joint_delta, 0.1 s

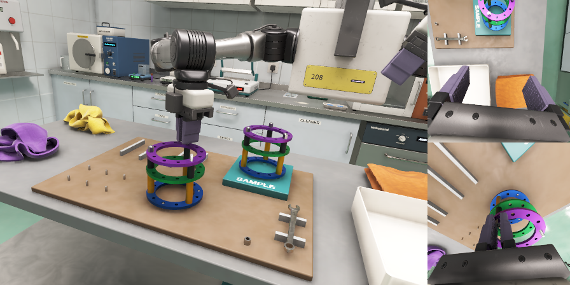R joints 75 50 -74 93 -99 95 -108, 561 -308 132, 0 0 -100, 50 86 0, 9. L joints 76 31 -52 115 -81 97 -18, 435 65 295, -7 -45 -89, -98 19 -1, 94. Torso joints 340. Camera 1055 -87 317, -89 -29 -34, -34 94 8

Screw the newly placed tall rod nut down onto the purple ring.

R491499514500493508768498
